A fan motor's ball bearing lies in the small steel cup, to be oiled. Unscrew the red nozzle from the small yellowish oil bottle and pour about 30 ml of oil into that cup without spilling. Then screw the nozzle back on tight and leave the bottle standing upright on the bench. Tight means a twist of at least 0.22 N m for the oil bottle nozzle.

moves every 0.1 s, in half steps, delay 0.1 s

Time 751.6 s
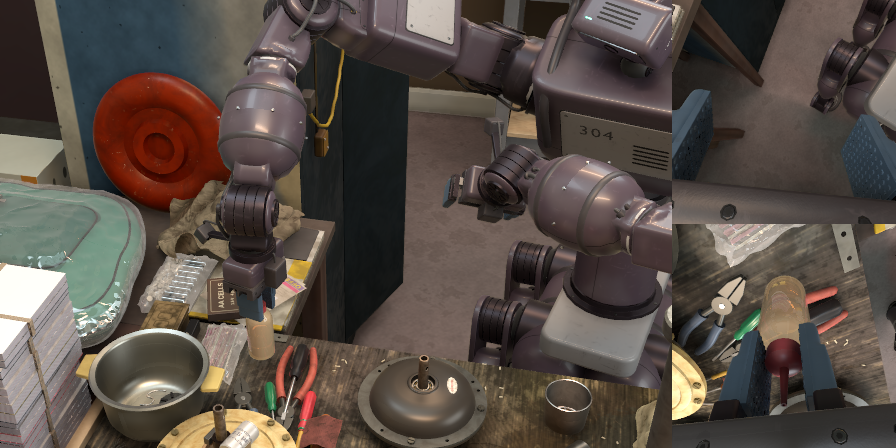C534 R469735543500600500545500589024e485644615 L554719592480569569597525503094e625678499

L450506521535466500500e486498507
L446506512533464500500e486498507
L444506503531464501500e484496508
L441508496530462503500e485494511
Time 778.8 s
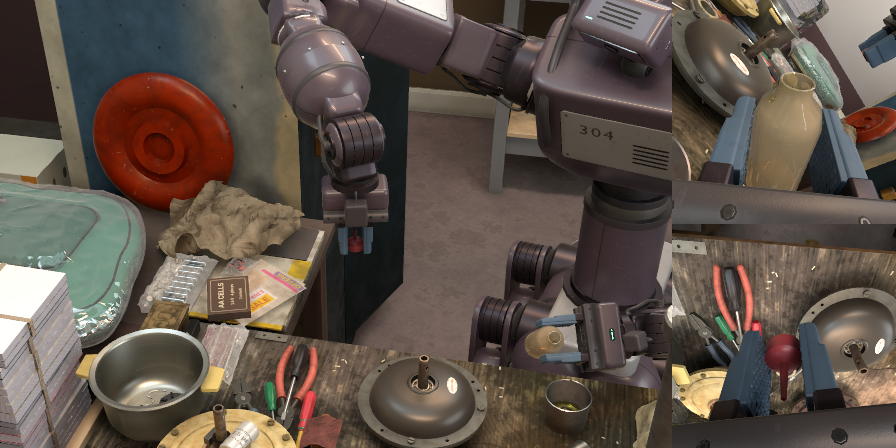C534 R506713553500600500600500505024e482642633 L571734525400499491494435576041e677686488

L411460538473514500500e407470503
L408466542473514500500e404470508
L406476541471512499500e400476515
L404488539471508499500e396482523
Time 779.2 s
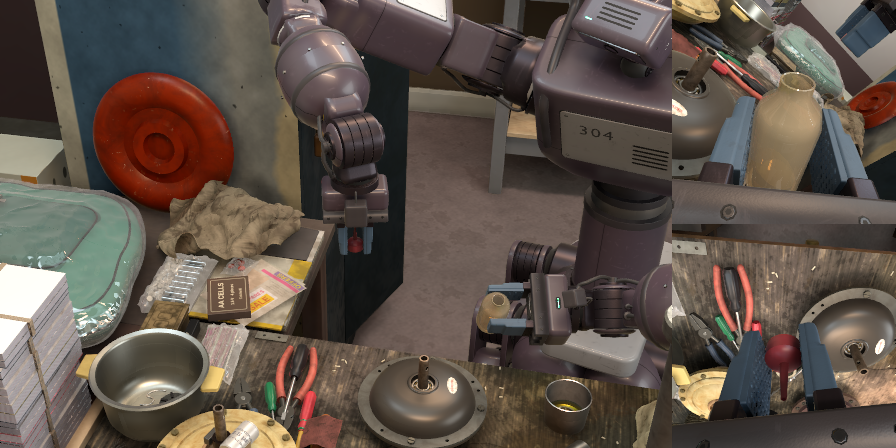C534 R506713553500600500600500504024e482642633 L551726534400498502502451587041e657680488

L402496538471504499500e395486528
L402500538471502499500e395490537
L404506539471500499500e397494543
L405512537469498501500e402498551
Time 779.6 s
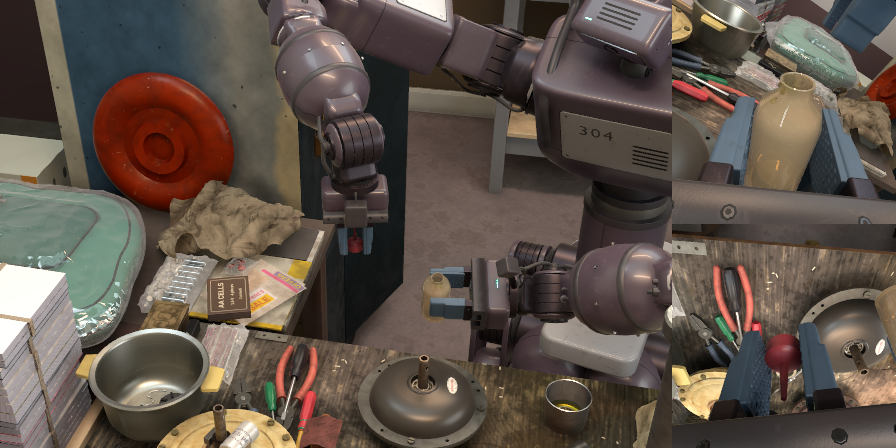C534 R506713553500600500600500504024e482642633 L530726542400499505505471596041e635677494

L407514537471496499500e407502556
L412514534473494500500e414504558
L425514529477496501500e428504551
L439512523482496500500
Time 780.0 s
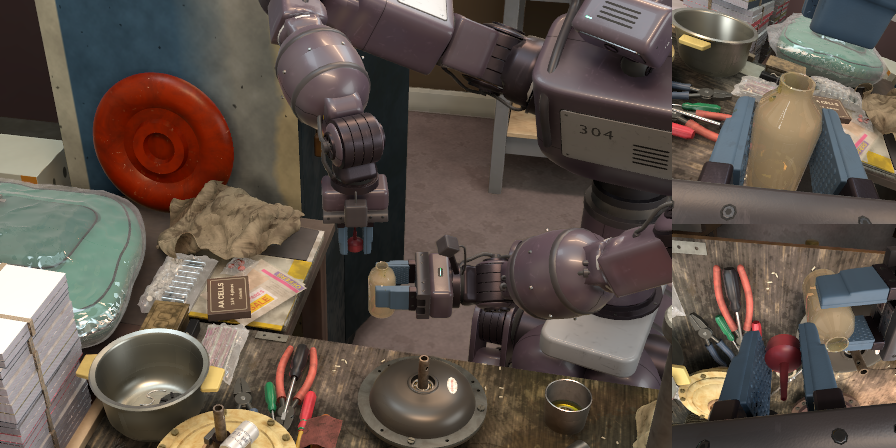C534 R506713553500600500600500504024e482642633 L511728550400500502502492600041e615677505

L460506513488496499500
L477502509492498500500
L491502504
hold
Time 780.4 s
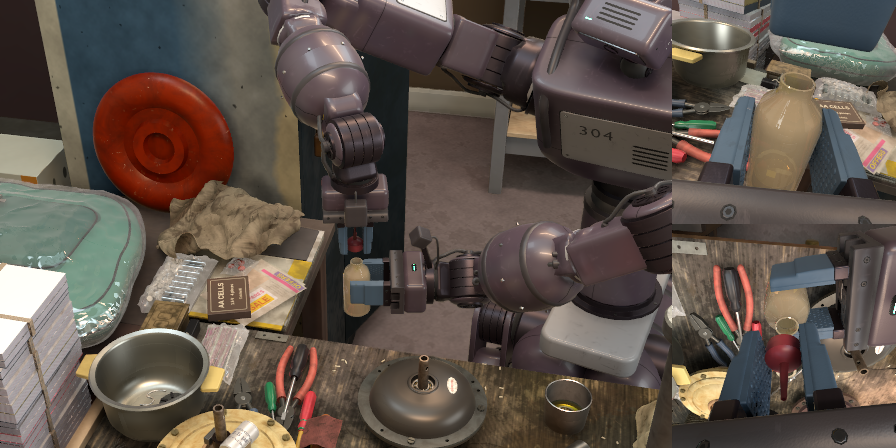C534 R506713553500600500600500504024e482642633 L503729553400500501501500600041e606678512

hold
hold
hold
hold
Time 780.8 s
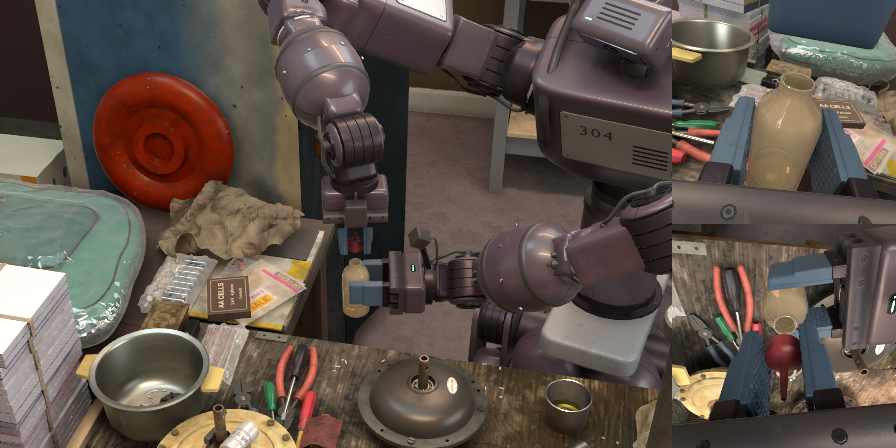C534 R506713553500600500600500504024e482642633 L503730553400500501501500600041e606678513

hold
hold
hold
hold
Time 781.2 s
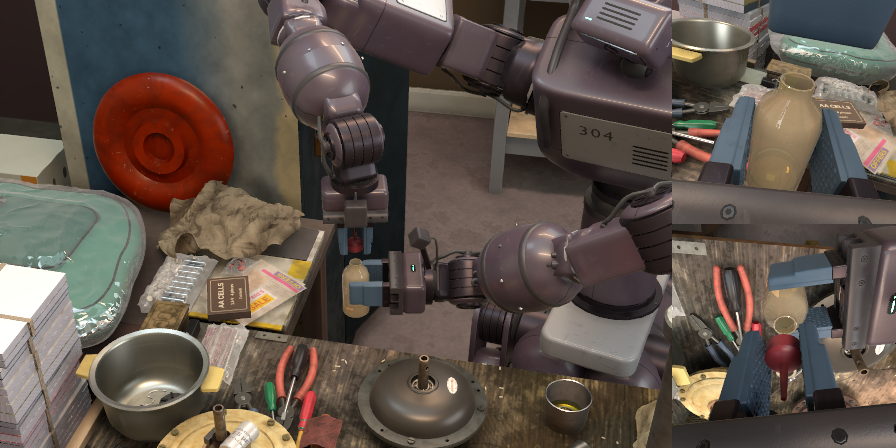C534 R506713553500600500600500504024e482642633 L503730553400500501501500600041e606678513

hold
R500504500
R500510500
R502520500
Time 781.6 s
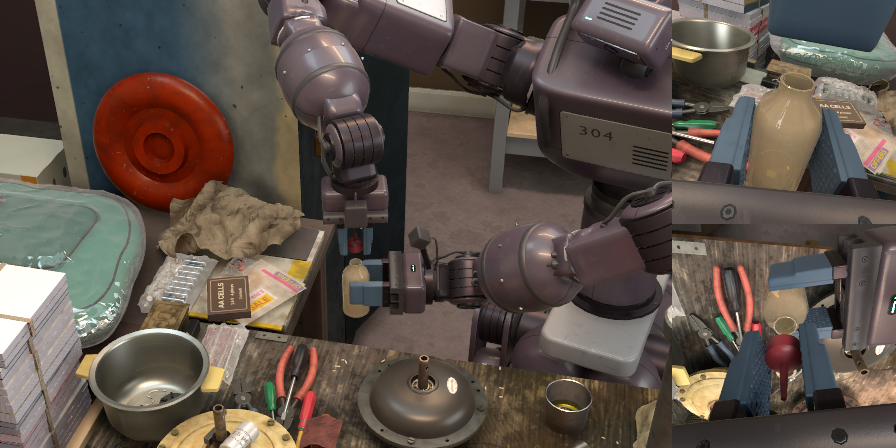C534 R506713553500600500600500504024e482642633 L503730553400500501501500600041e606678513

R502528499
R500528498
R500522500
R500516500
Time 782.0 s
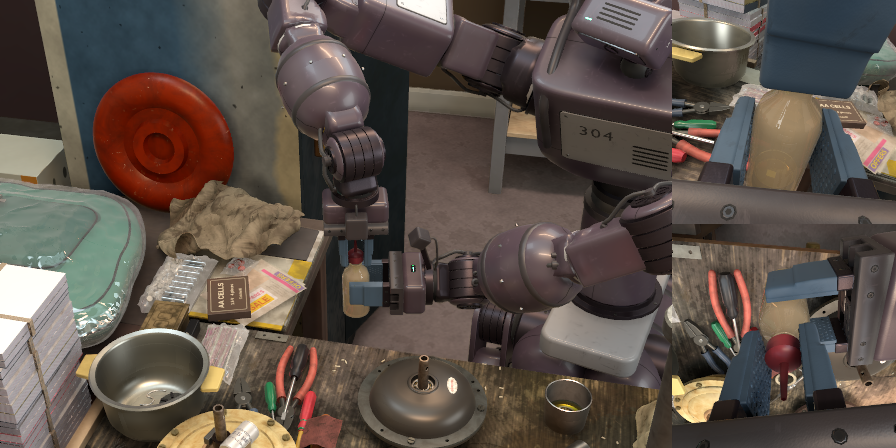C534 R506719553500600500600500504024e482643631 L503730553400500501501500600041e606678512

R500512500
R500506500500510500500
R500502500500520500500
R500502500500538500500
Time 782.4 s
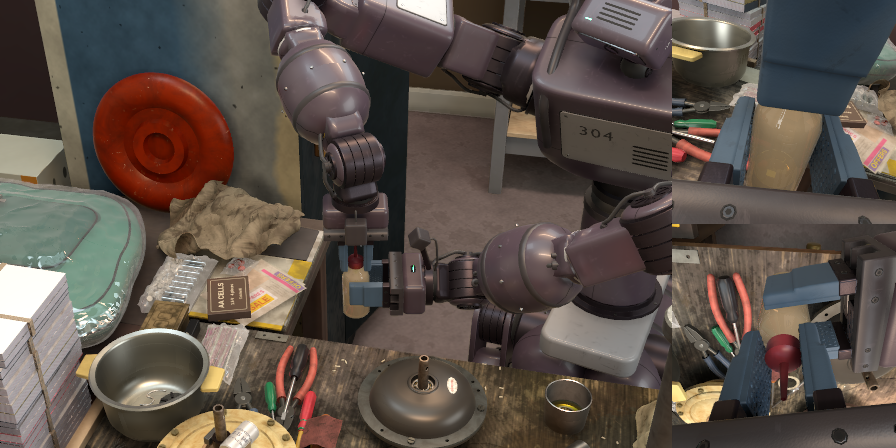C534 R506721553500600500600500500024e482643630 L503730553400500501501500600041e606678512

R500502500500556500500
R500502500500580500500e500502500
R500502500500596500500
R500502500500604500500
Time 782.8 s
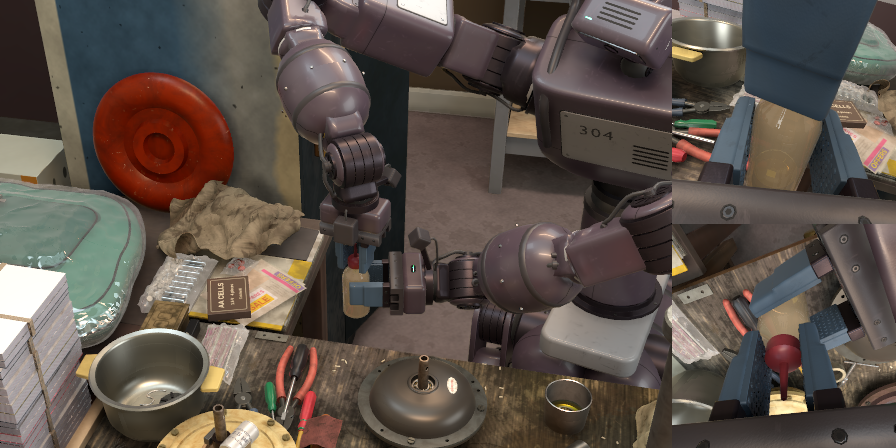C534 R506721553500600500589500454024e482643630 L503730553400500501501500600041e606678513

R500504500502606500500
R500504500502606500500
R500502500500606500500e500500500
R500502500500606500500
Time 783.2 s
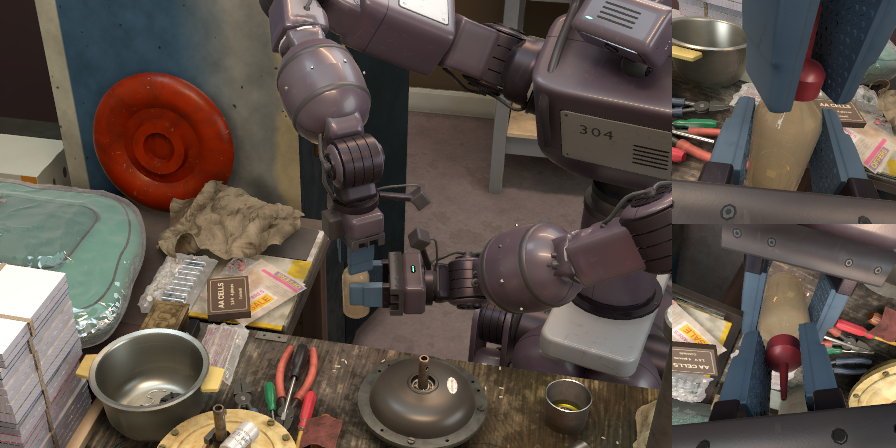C534 R506721553500600500532500405024e483641629 L503730553400500501501500600041e606678513

R500502500500606500500
R500502498500606502500
R500502500500606502500
R500502500500606500500e503498497
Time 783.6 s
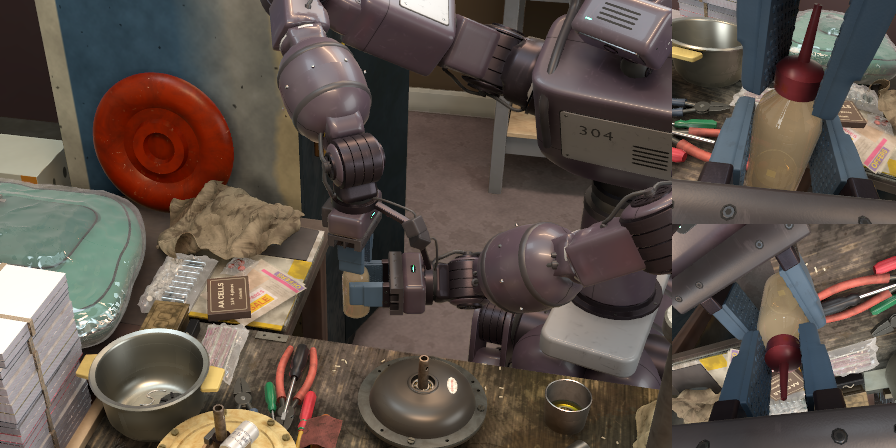C534 R506721553500600500457500410024e483640629 L503730553400500501501500600041e606678513

R500502500500606500500
R500502500500606500500
R500500500500604500500
R500500498500604500500
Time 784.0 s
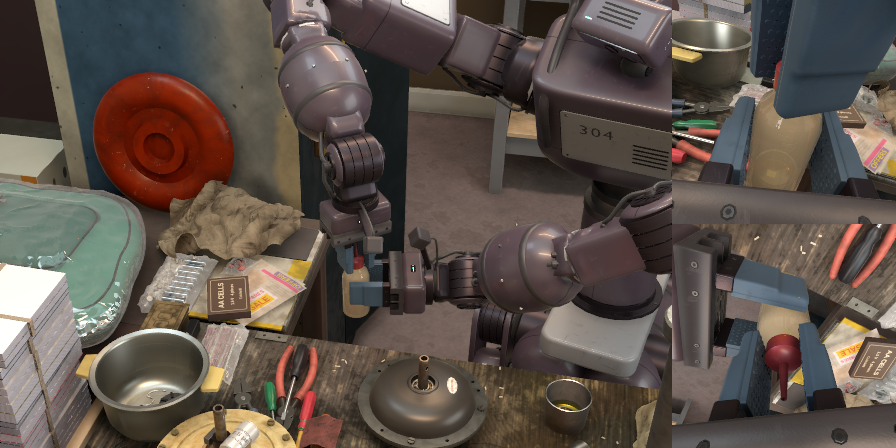C534 R506721553500600500410500457024e484639629 L503730553400500501501500600041e606678513

R499502498500606500500e503496497
R500500500500606500500
R500500500502604500500
R500500500502604500500
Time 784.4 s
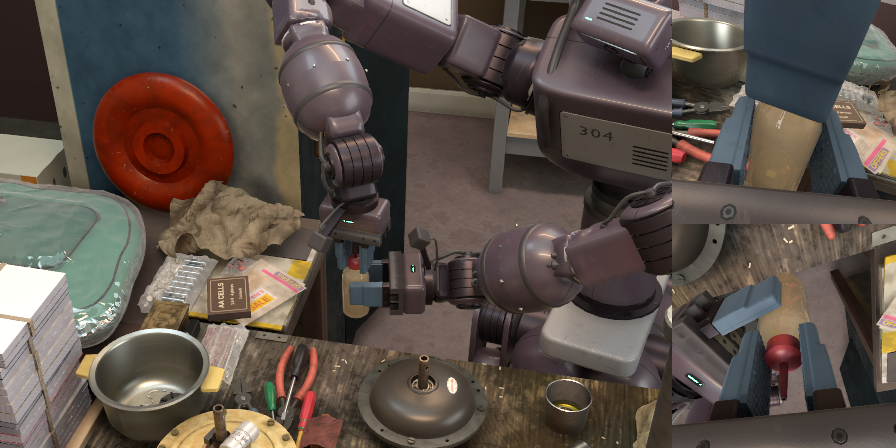C534 R506721553500600500409500542024e484637628 L503730553400500501501500600041e606678512

R500500498500606502500e504490499
R500500500500606502500
R500500500500604500500
R500500500500604500500
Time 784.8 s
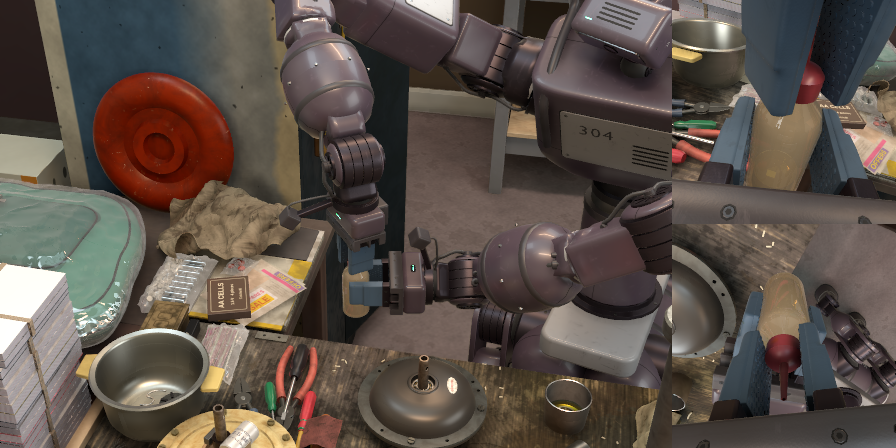C534 R506721553500600500464500593024e486635627 L503730553400500501501500600041e606678512

R500500500500604500500e505494495 L500500500
R500500500500604500500
R500500500500602500500
R500500500502590500500
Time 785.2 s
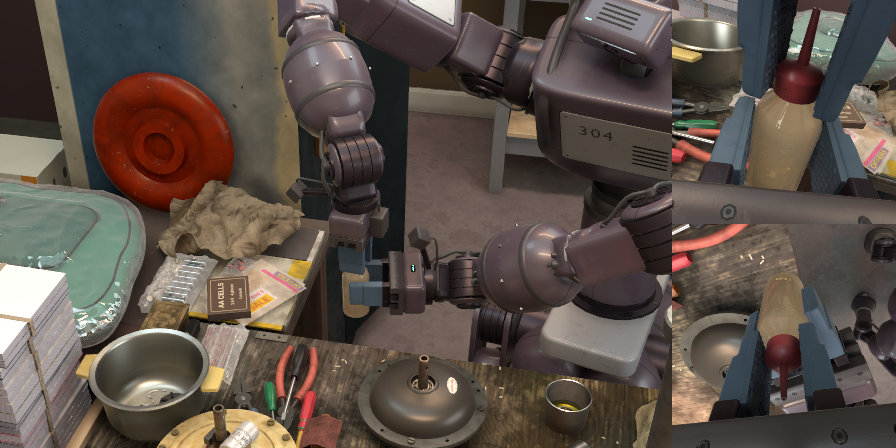C534 R506721553500600500539500592024e487633627 L503730553400500501501500600041e606678512

R500500500502574500508
R500500500500552500500
R500500500500534500500
R500500500500518500500
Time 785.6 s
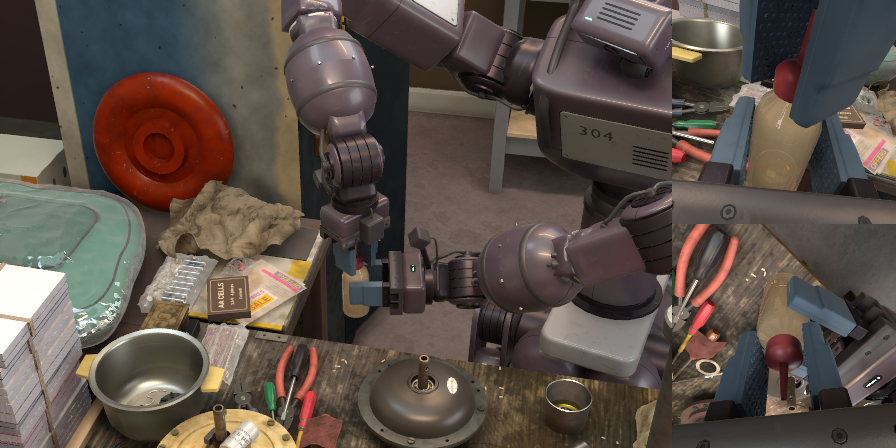C534 R506721553500600500577500563032e489630625 L503730553400500501501500600041e606678512

hold
hold
hold
hold
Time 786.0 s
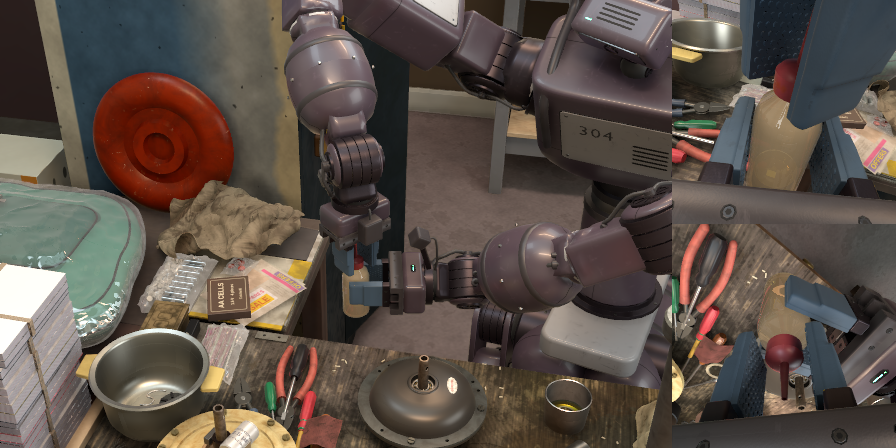C534 R506721553500600500581500559032e489630625 L503730553400500501501500600041e606678512

R500500500500480500500
R500500500500456500500
R500500500500428500500
R500500500500406500500
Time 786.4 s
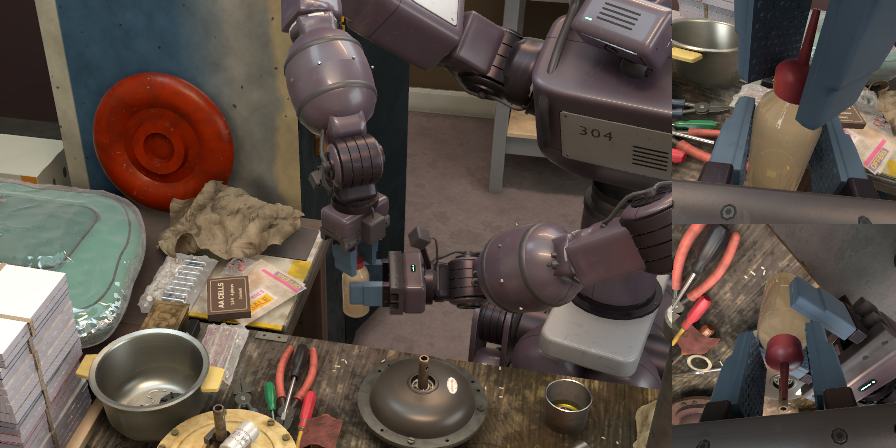C534 R506721553500600500566500575032e489630625 L503730553400500501501500600041e606678512

R500500502500394500500
R500500500500390500500e486520509
R500500500500390498500
R500500500500390498500
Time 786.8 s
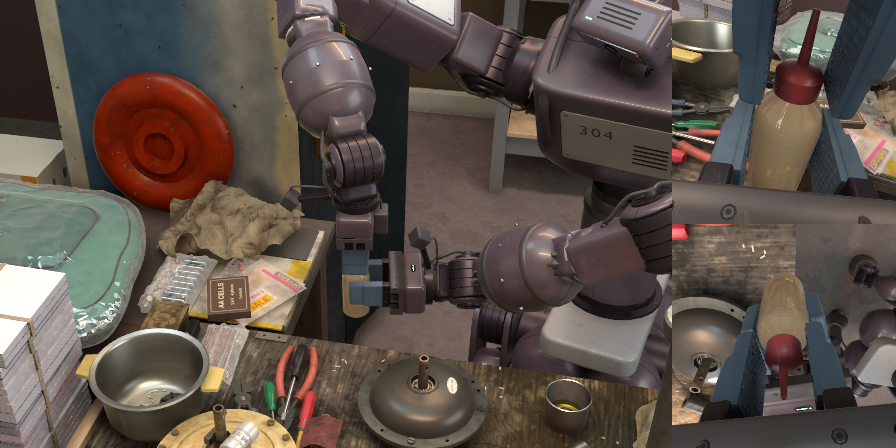C534 R506721553500600500494500600032e487634627 L503729553400500501501500600041e606678513

R500502500498390500500
R500502500498392500500
R500500502500392500500
R500498500500390500500
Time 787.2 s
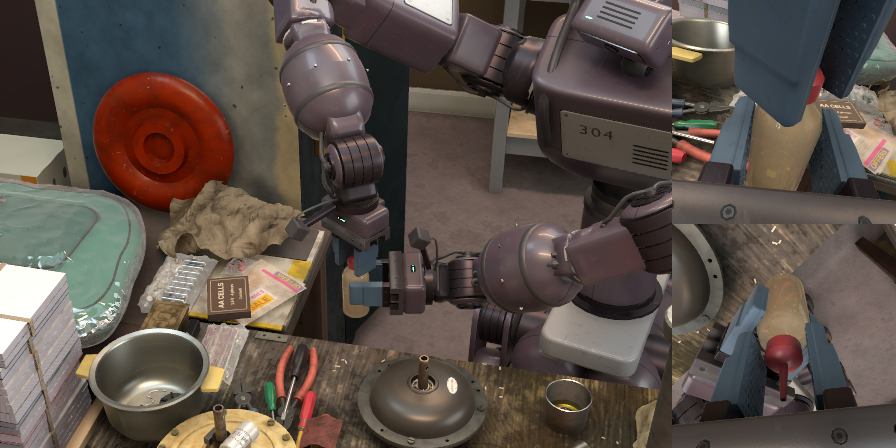C534 R506721553500600500424500565032e485636628 L503730553400500501501500600041e606678513

R500500498500390498500
R500500500500390498500e493512504
R500500502500390500500
R500500500498390500500
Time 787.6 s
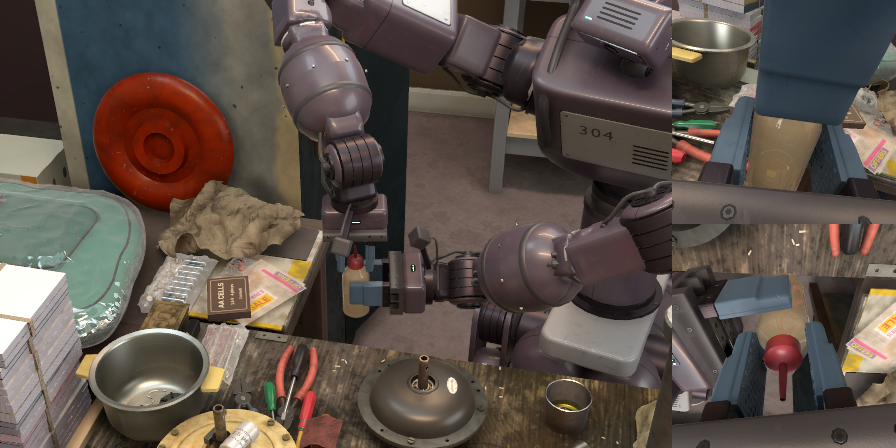C534 R506721553500600500401500489032e484638628 L503730553400500501501500600041e606678513

R500498500498392500500
R500500500500392500500
R500502500500390500500e498510501
R500502500500390500500
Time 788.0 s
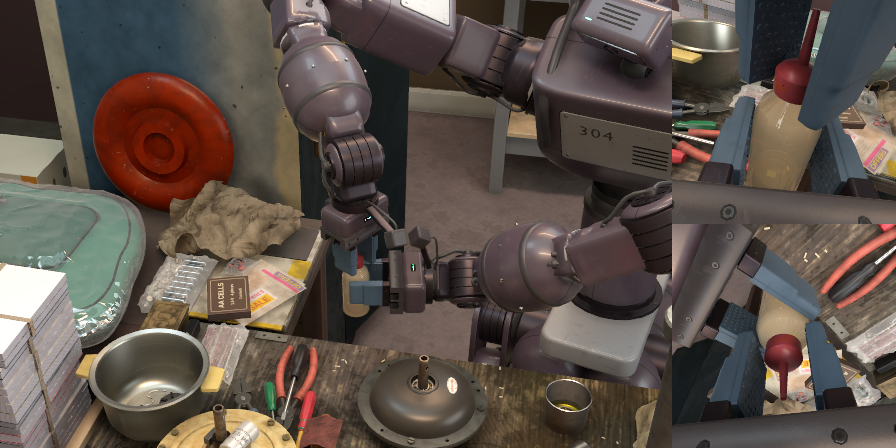C534 R506721553500600500439500421032e483639629 L503729553400500501501500600041e606678512

R500500502500392500500
R502498500500390500496
R500500498500390498500
R500500500499394498500e495512505
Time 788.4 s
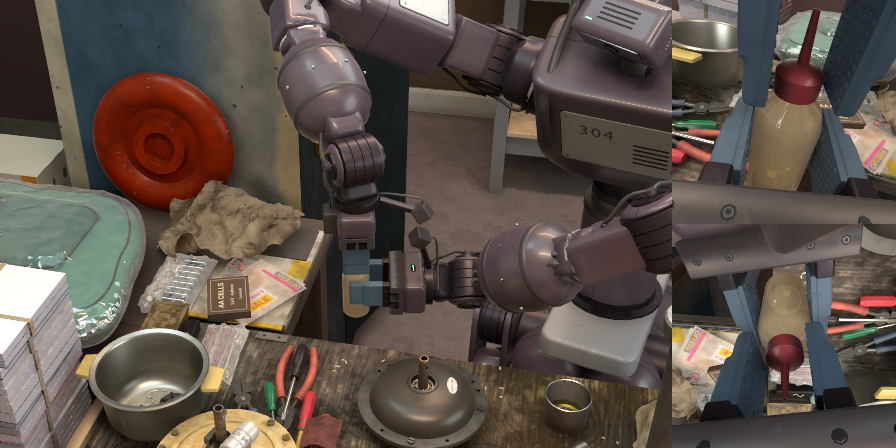C534 R506721553500600500515500401032e483641629 L503730553400500501501500600041e606678513

R500500500498416500500
R500500500500444500500
R500500500500472500500
R500500500500490500500
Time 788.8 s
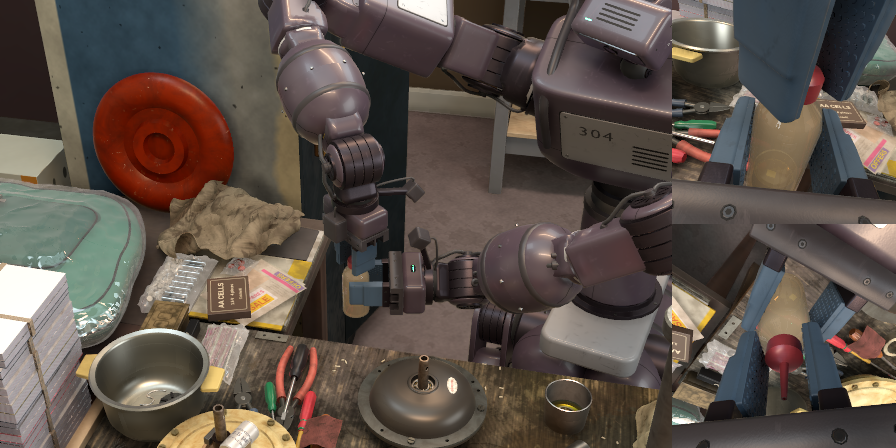C534 R506721553500600500564500423028e482642630 L503730553400500501501500600041e606678512

hold
R500500500500500500496
hold
hold
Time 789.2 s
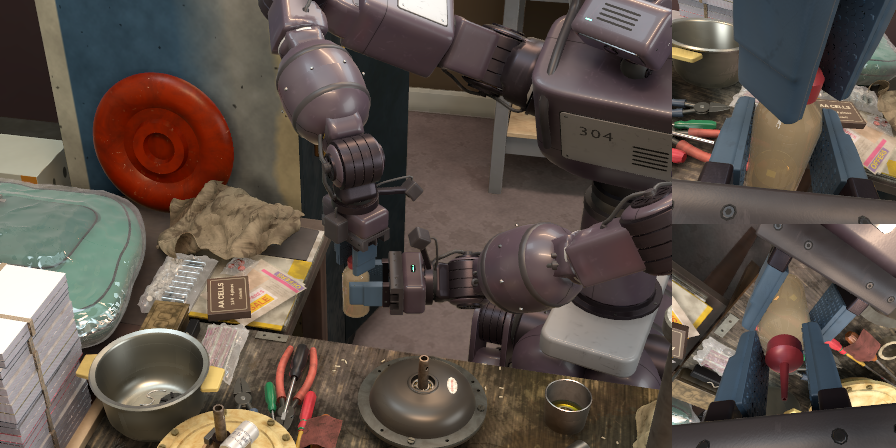C534 R506721553500600500565500424028e482642630 L503730553400500501501500600041e606678512

hold
hold
R500500500500500500496
hold
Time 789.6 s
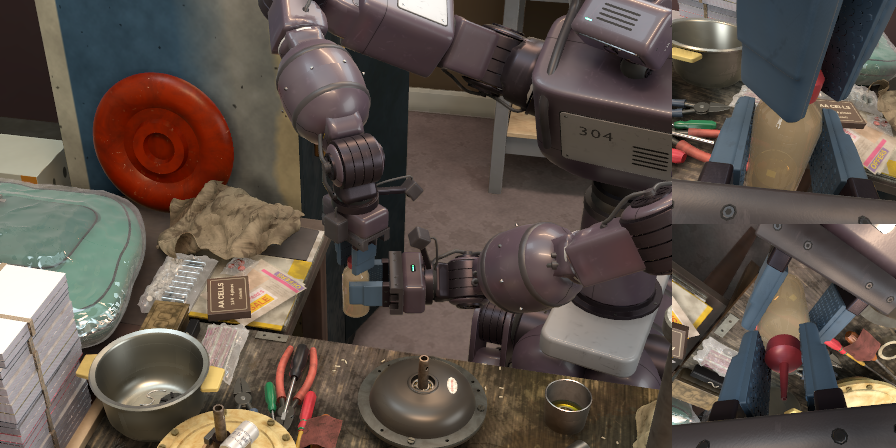C534 R506721553500600500565500424024e482642630 L503730553400500501501500600041e606678512

R500500500500500500496
R500500500500502500500
R500500500500512500500
R500500500500526500500
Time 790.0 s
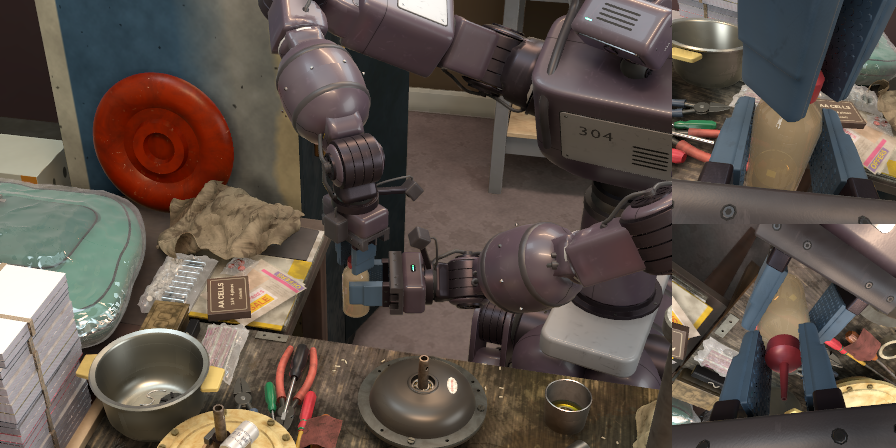C534 R506721553500600500564500423023e482642630 L503730553400500501501500600041e606678512

R500500500500546500500
R500500500500564500500
R500500500500584500500
R500500500502600500500e502496499
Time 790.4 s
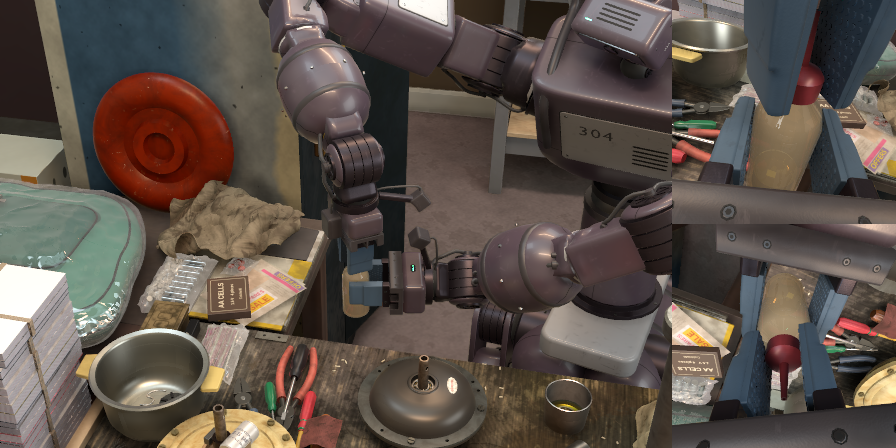C534 R506721553500600500531500405023e482641630 L503730553400500501501500600041e606678512

R500500500502610500500
R500502500500612500500
R500502500500612500500e502496499
R500502500502610500500
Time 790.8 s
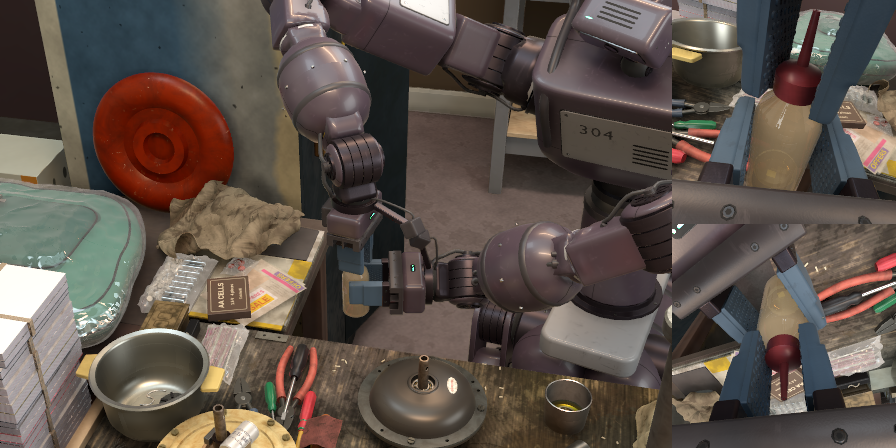C534 R506721553500600500453500412023e483640629 L503730553400500501501500600041e606678513

R500500500502610500500
R500500500501612502500e502496499
R500500500500612502500
R500502502500610500500
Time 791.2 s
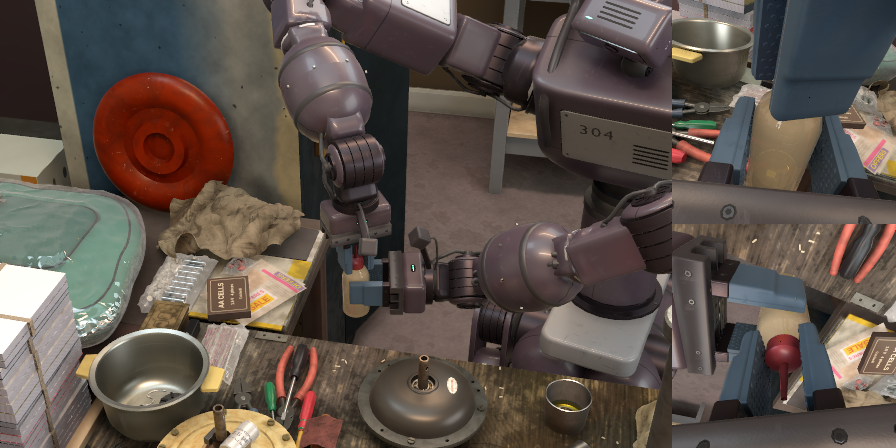C534 R506721553500600500403500474023e484639628 L503730553400500501501500600041e606678513

R500500502500610500500
R500500500502612500500
R500500500502612500500
R500500500500612500500
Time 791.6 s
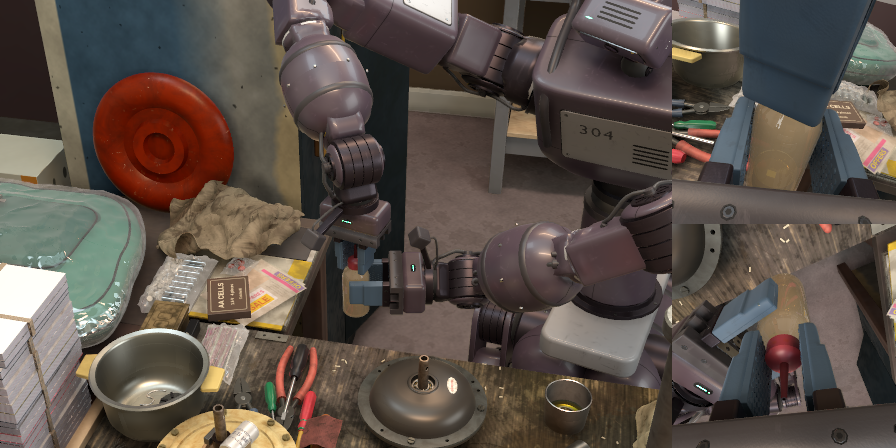C534 R506721553500600500415500553023e485637628 L503730553400500501501500600041e606678513

R500500500500610500500e502496499
R500500500502610500500
R500502500502612500500
R500500500500610500500
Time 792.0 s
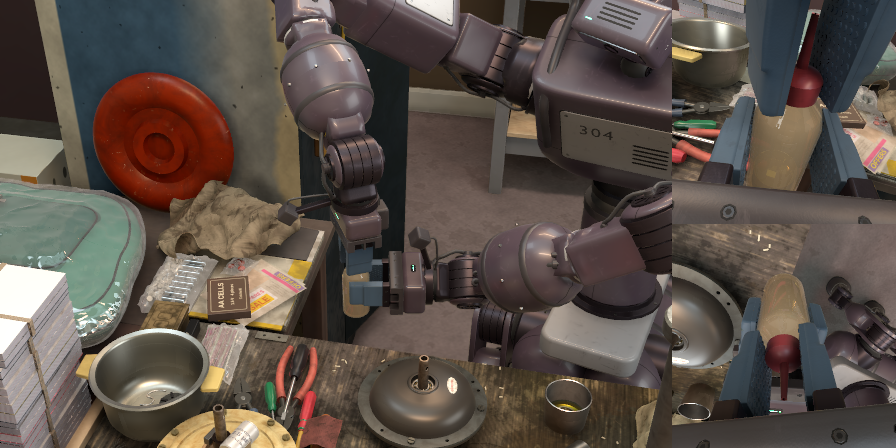C534 R506722553500600500480500598023e486635627 L503730553400500501501500600041e606678513

R502498500500598500500
R500500500500588500500
R498502500500574502500 L500500500500498500497
R500500500500560500500e502496500 L500500500500496500500
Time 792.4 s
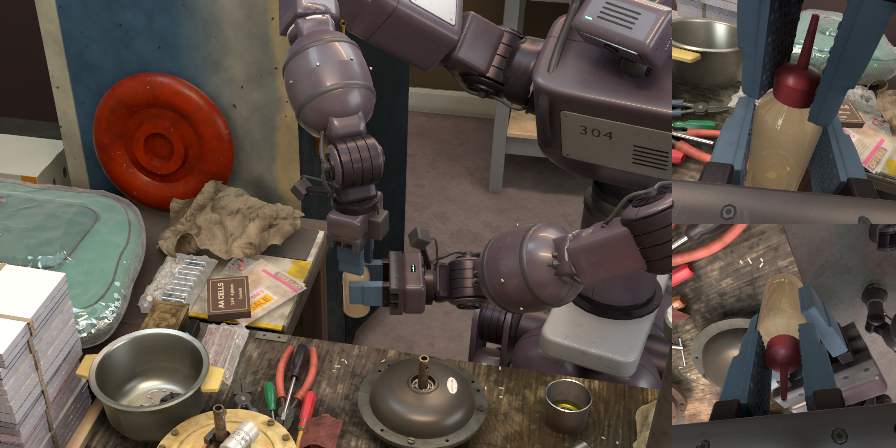C534 R506722553500600500546500589024e488632626 L503730553400500502502500600041e606678512

R500500500500550500500
R498500500500544500500
R499500498500540500500
R500500498500534500500
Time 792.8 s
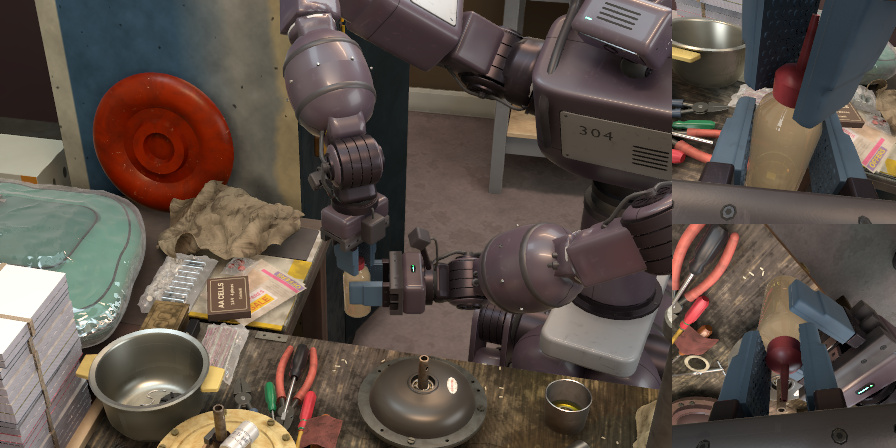C534 R506722553500600500572500569024e488631626 L503730553400500502502500600040e606678512

R500500498500522502500
hold
hold
hold
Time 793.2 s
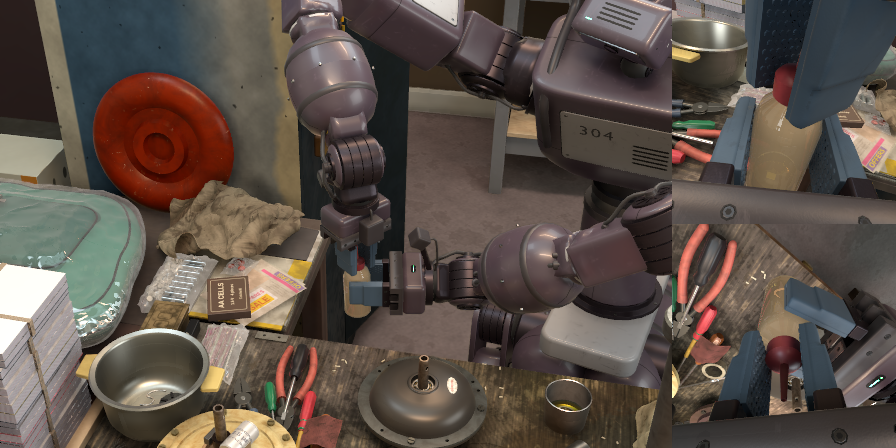C534 R506722553500600500579500561024e489630625 L503730553400500502502500600040e606678512

L500500500500498500536
hold
hold
R498500500
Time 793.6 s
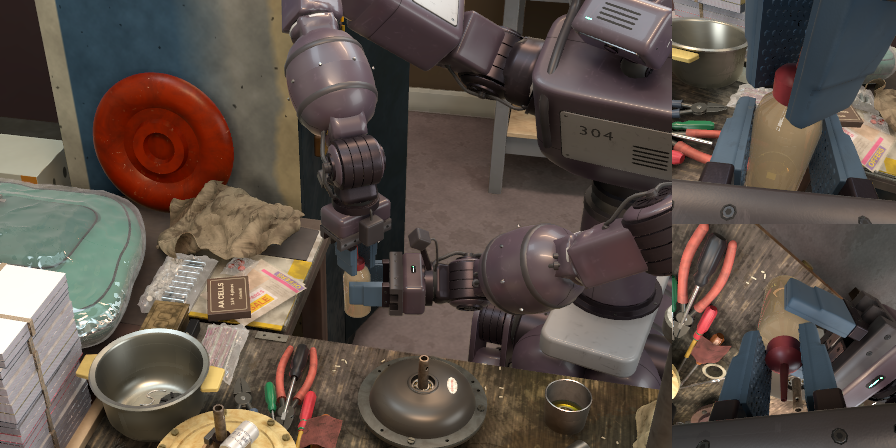C534 R506722553500600500579500561024e489630625 L503730553400500503503500600042e607678512

hold
hold
hold
hold
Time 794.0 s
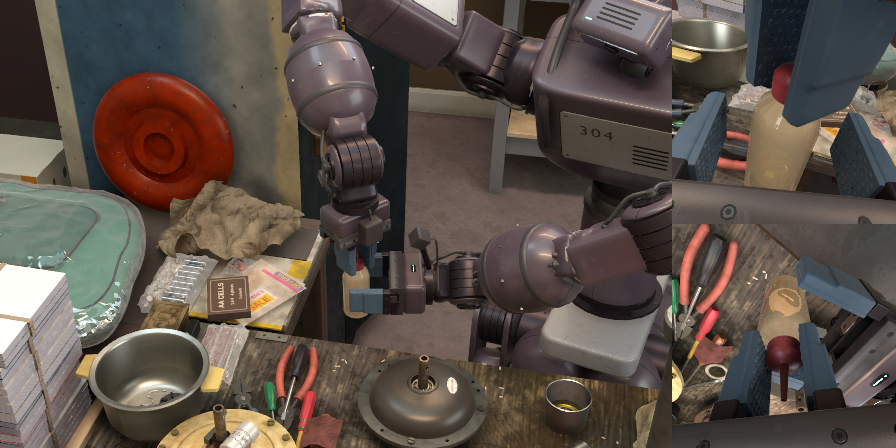C534 R506722553500600500580500560024e489630625 L503730553400500501501500600076e606678512

R496500499
R490502498
R477504494
R461508491
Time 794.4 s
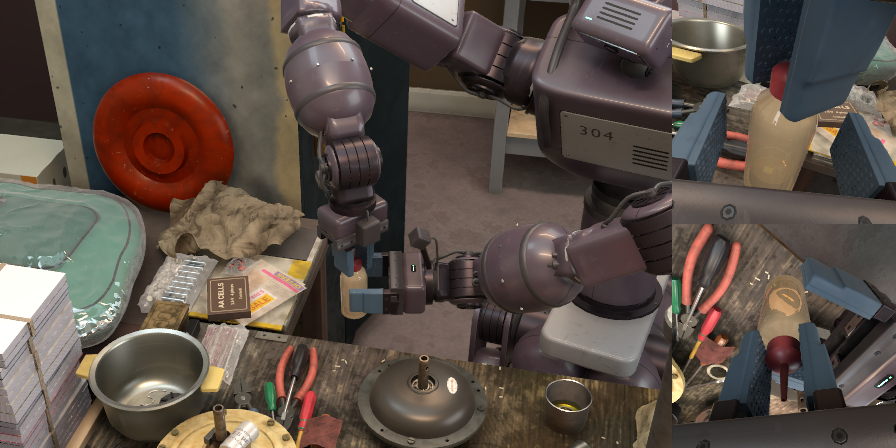C534 R505722552500600500580500560024e489631625 L503730553400500501501500600076e606678512

R444510487
R426514482
R414516480
R409520478
